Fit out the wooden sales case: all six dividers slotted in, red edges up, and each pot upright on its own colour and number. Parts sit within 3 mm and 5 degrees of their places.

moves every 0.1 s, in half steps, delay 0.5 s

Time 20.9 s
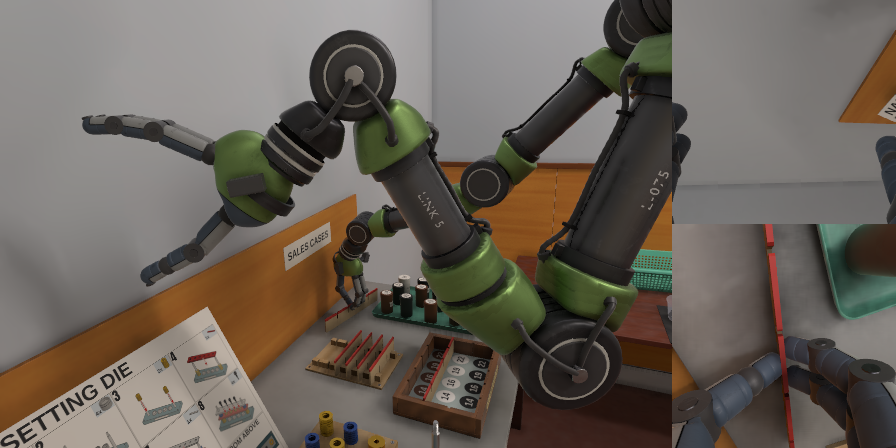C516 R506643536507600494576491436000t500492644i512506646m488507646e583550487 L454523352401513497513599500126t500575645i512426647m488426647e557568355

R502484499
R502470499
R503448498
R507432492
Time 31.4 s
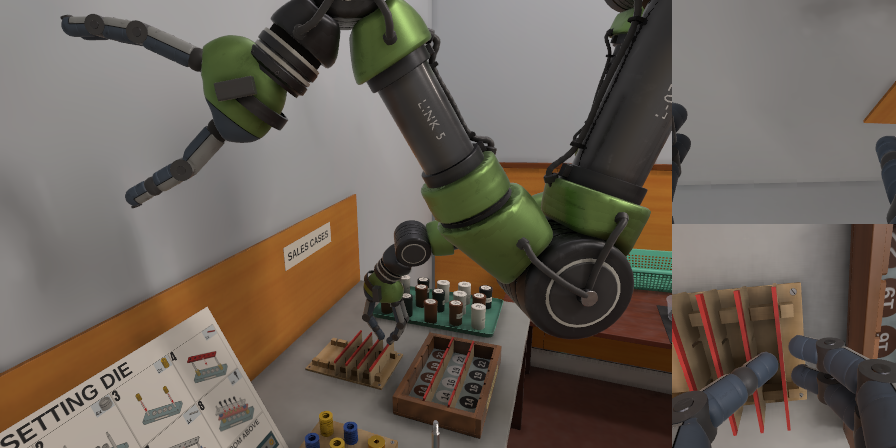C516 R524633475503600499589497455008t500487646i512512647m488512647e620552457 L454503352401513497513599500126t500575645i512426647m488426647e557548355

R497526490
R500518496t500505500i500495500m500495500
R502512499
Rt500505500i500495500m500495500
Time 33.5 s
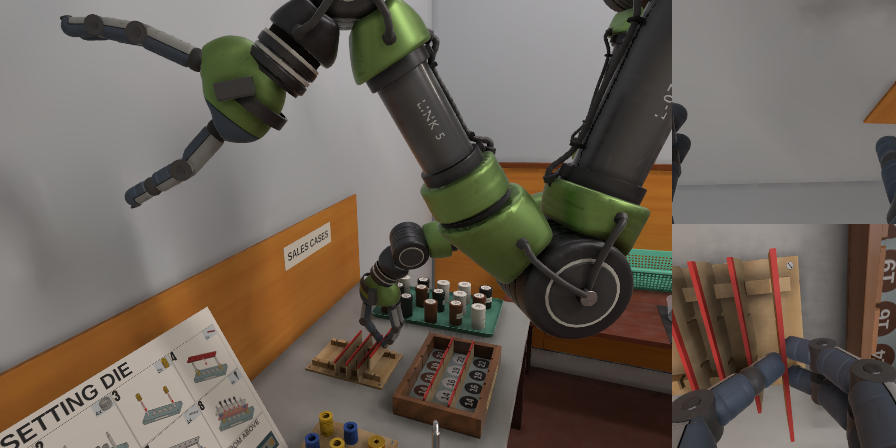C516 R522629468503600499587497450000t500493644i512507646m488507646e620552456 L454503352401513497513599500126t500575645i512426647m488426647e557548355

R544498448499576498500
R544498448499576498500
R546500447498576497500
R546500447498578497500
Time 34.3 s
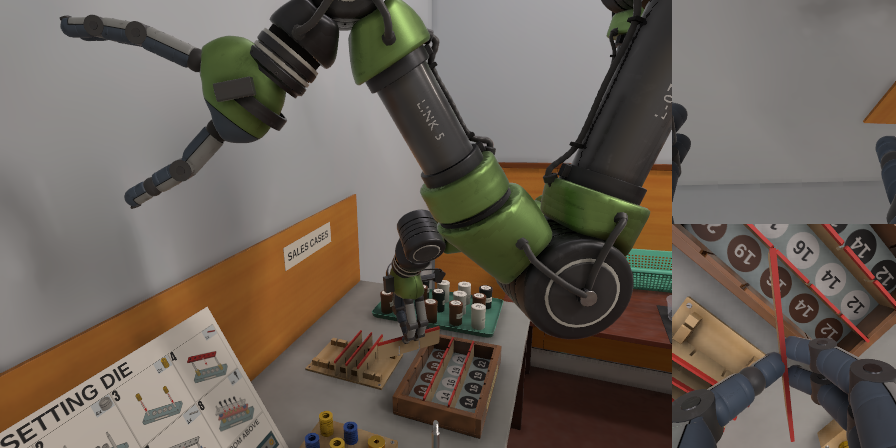C516 R535621452504600495525494403000t500493644i512507646m488507646e622552452 L454503352401513497513599500126t500575645i512426647m488426647e557548355

R533534465497552499500
R522532478499532498500
hold
hold
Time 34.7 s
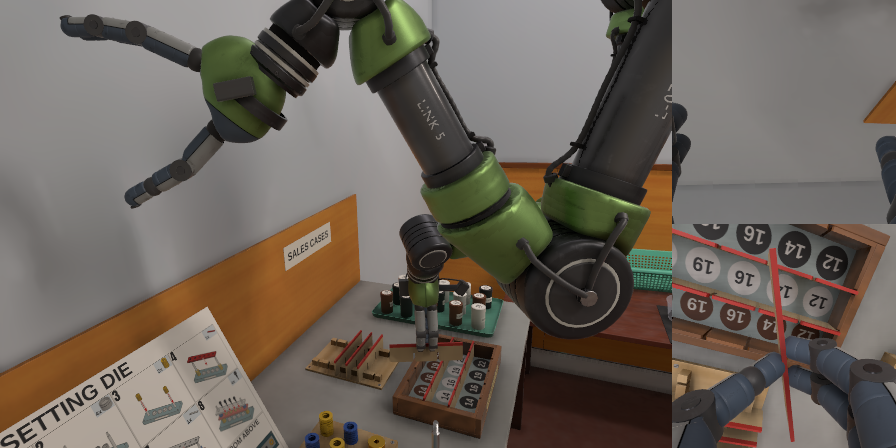C516 R542622443502600492482492402000t500493644i512507646m488507646e621552451 L454503352401513497513599501126t500575645i512426647m488426647e557548355

Rt500513494i500488494m500488494
hold
hold
R501510502497502502500
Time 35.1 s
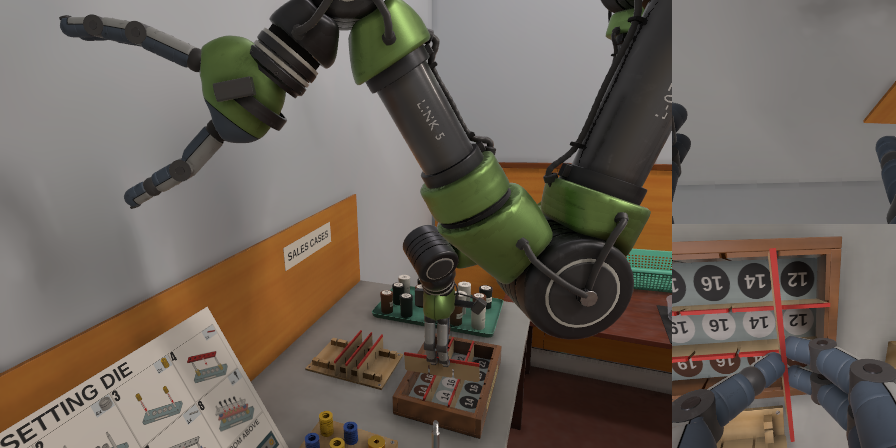C516 R547626437500600491456492410000t500493644i512507646m488507646e620552450 L454503352401513497513599500126t500575645i512426647m488426647e557548355

R503520501493502504500
R503526501
R503524501
R501518502
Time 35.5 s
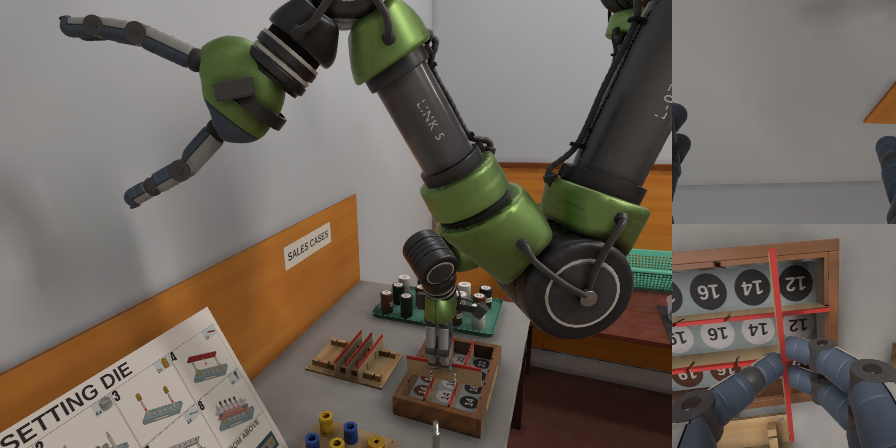C516 R547627437500600491455492411000t500492645i512507646m488507646e620552450 L454503352401513497513599500126t500575645i512426647m488426647e557548355

R499512503
R501510502502500503500
R503510501503500505500
R506508499504500507500
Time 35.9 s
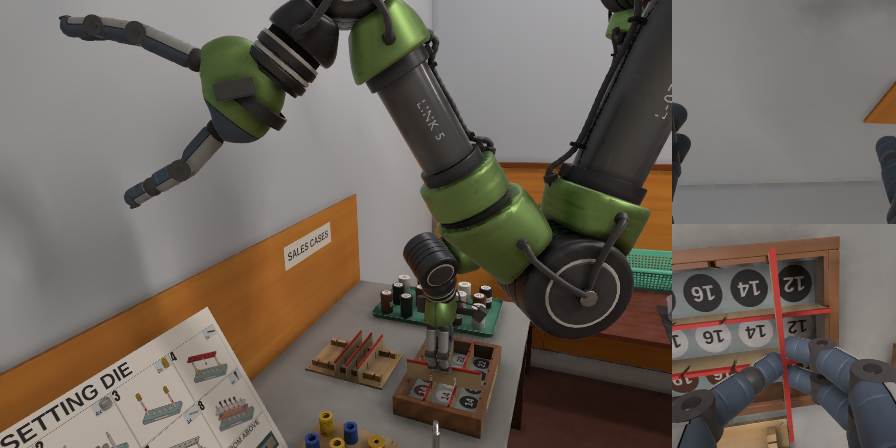C516 R547630437499599488455489412000t500492645i512507646m488507646e621552450 L454503352401513497513599500126t500575645i512426647m488426647e557548355

R506508499
R506504499503500505500
hold
hold
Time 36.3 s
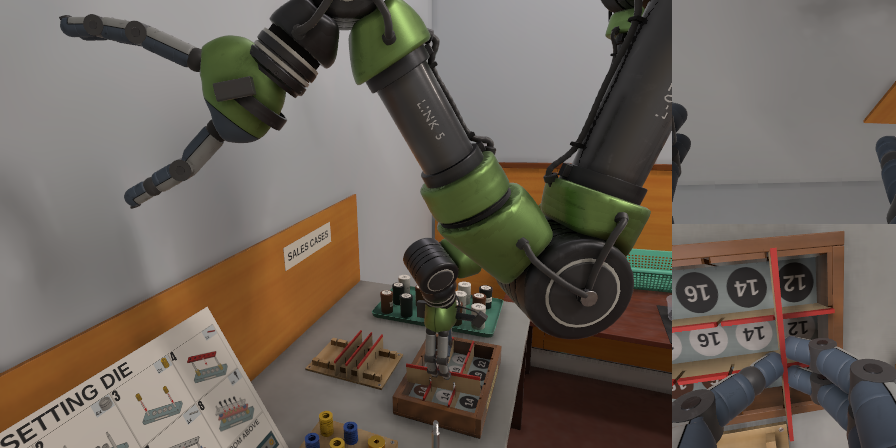C516 R547632437498599488455488412000t500492645i512507646m488507646e620552450 L454503352401513497513599501126t500575645i512426647m488426647e557548355

hold
R504508502
R505514502499500503500
R504518502
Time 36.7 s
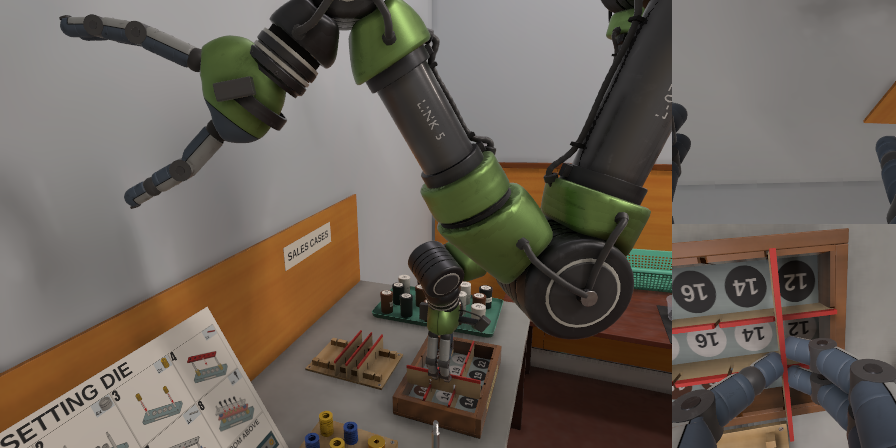C516 R547633437495599490455489411000t500492645i512507646m488507646e622552450 L454503352401513497513599500126t500575645i512426647m488426647e557548355

R503520501
R503518501
R503516501
hold
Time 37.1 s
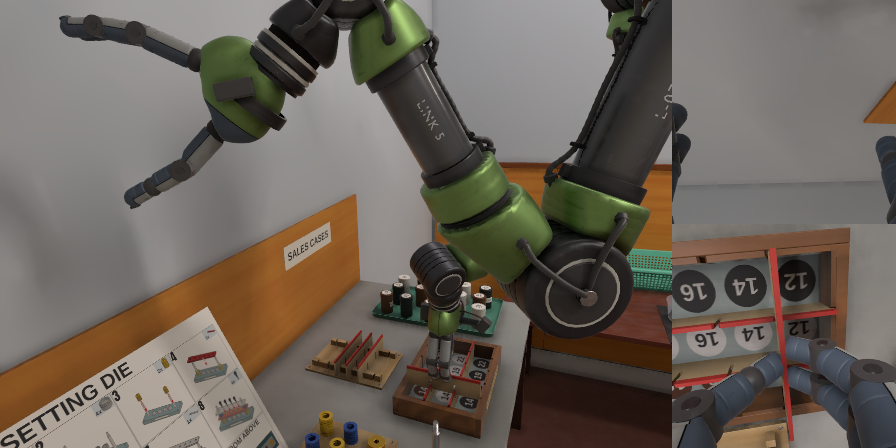C516 R547634437494599490455489411000t500493645i512507646m488507646e622552450 L454503352401513497513599501126t500575645i512426647m488426647e557548355

hold
hold
hold
R503500501499500498500
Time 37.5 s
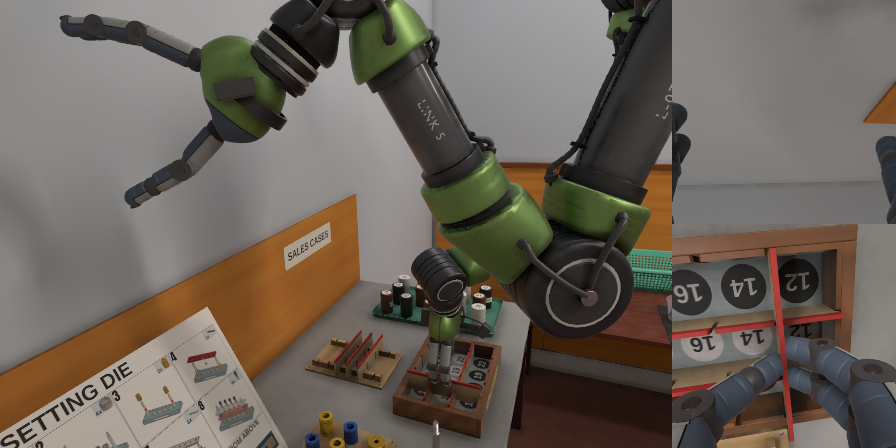C516 R547636437493599490455488411000t500493645i512507646m488507646e622552450 L454503352401513497513599500126t500575645i512426647m488426647e557548355

R501488502497500499500
hold
R504492502
R504498500
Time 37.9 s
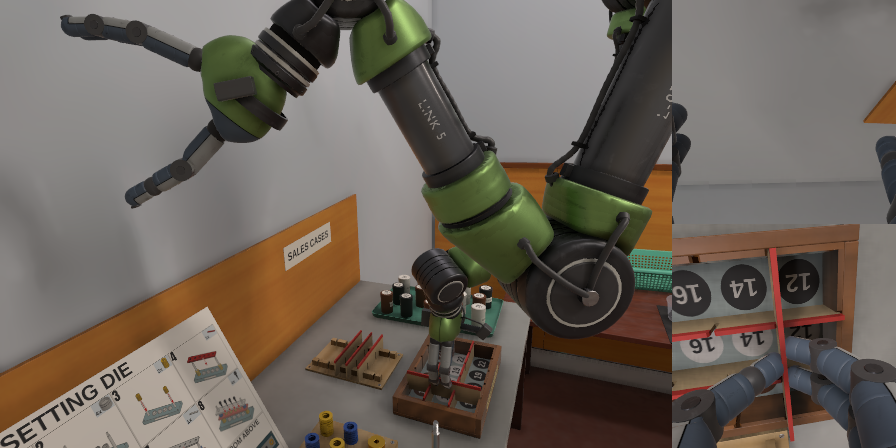C516 R547637437494599490455488411000t500493645i512507646m488507646e621552450 L454503352401513497513599500126t500575645i512426647m488426647e557548355

R503500498
R501502497
R499502498
R499504503
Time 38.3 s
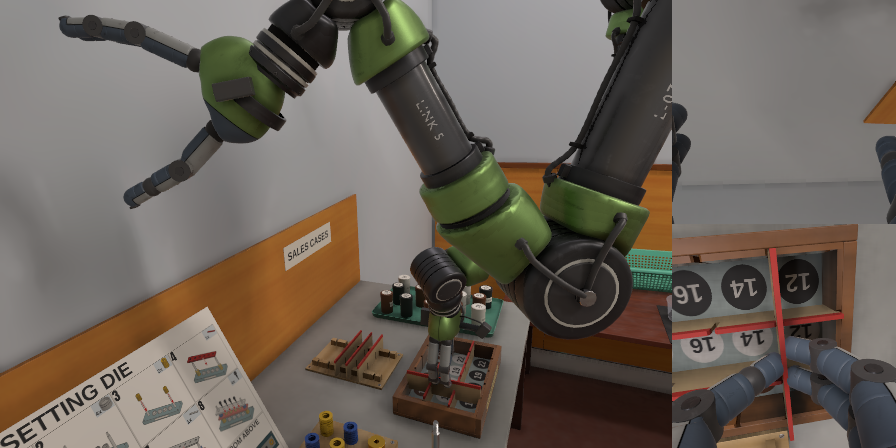C516 R547636437494599489455487411000t500493645i512507646m488507646e622552451 L454503352401513497513599500126t500575645i512426647m488426647e557548355

hold
R503504505
R504502502
R504504500
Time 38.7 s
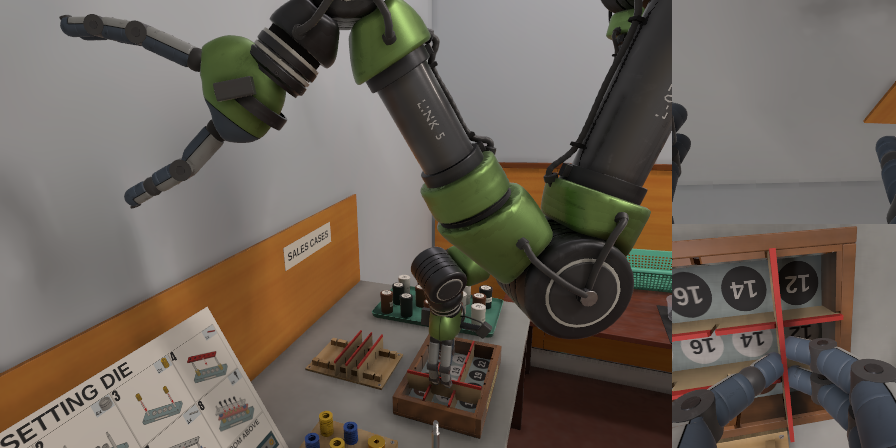C516 R547636437494599489455487411000t500493645i512507646m488507646e622552450 L454503352401513497513599500126t500575645i512426647m488426647e557548355

R502506499
hold
hold
hold
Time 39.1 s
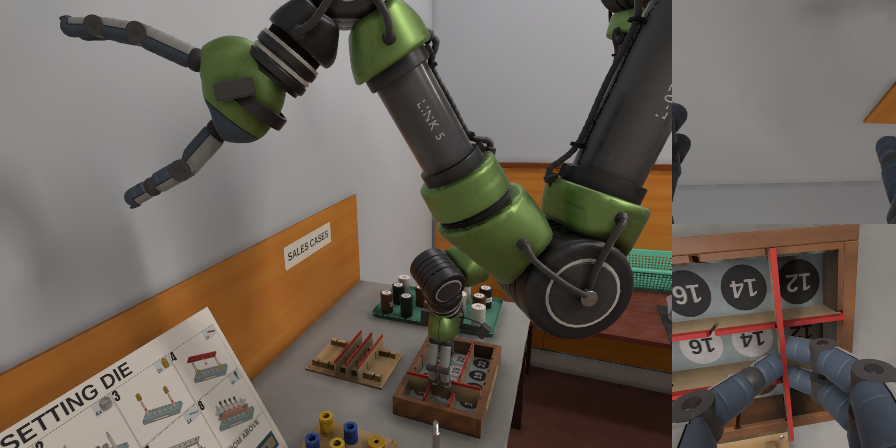C516 R547637437494599489455487411000t500493645i512507646m488507646e622552451 L454503352401513497513599501126t500575645i512426647m488426647e557548355

R503506501501500497500
R503512501
R503518501500500496500
R503518501
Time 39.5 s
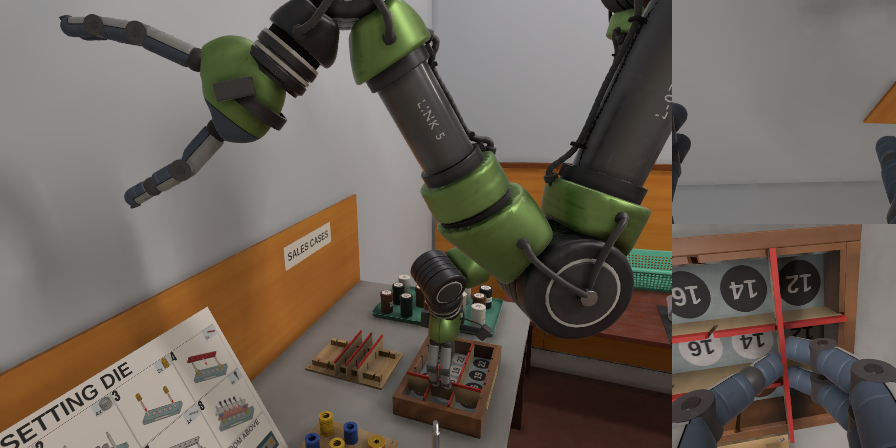C516 R547637437494599489455487411000t500493645i512507646m488507646e621552450 L454503352401513497513599500126t500575645i512426647m488426647e557548355

R503514501
R503510501t500510496i500491496m500491496
R503508501t500503499i500497499m500497499
R503506501t500499500i500501500m500501500
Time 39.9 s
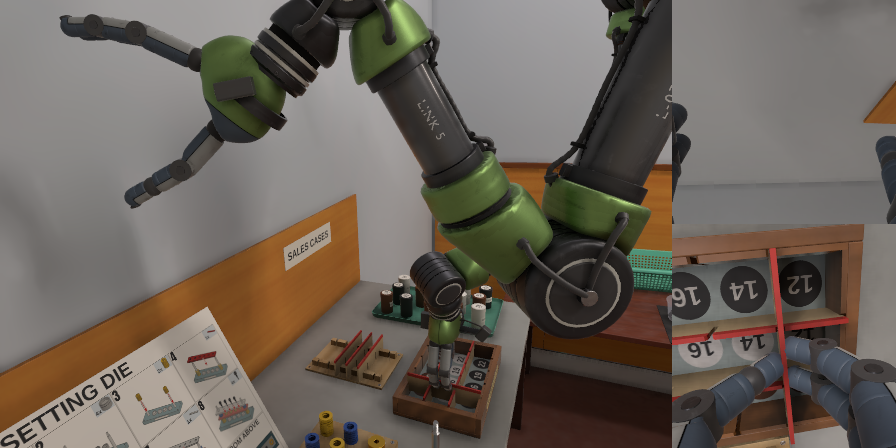C516 R547639437495599489455488411000t500493645i512507646m488507646e620552450 L454503352401513497513599500126t500575645i512426647m488426647e557548355

Rt500498500i500502500m500502500
Rt500497500i500503500m500503500
Rt500496500i500504500m500504500
hold
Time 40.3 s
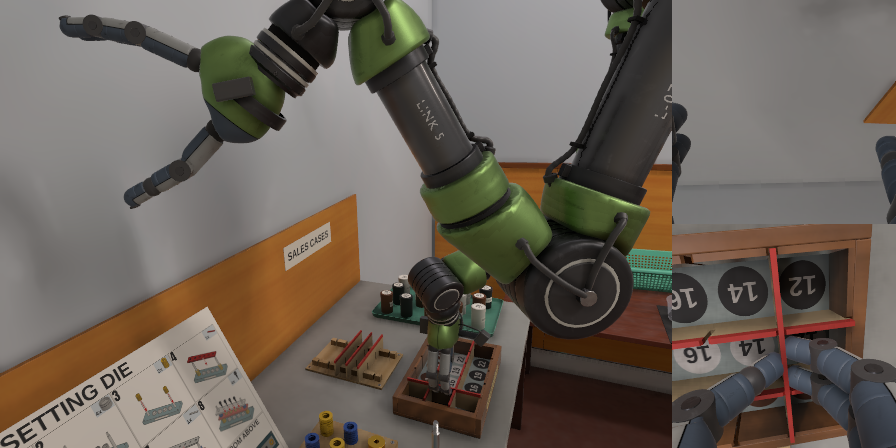C516 R547641437496599489455488411000t500492645i512508646m488507646e619552450 L454503352401513497513599501126t500575645i512426647m488426647e557548355

Rt500497500
Rt500498500m500502500
R503484501t500502500i500499500m500499500
R501458502500498500500t500506498i500496499m500496499
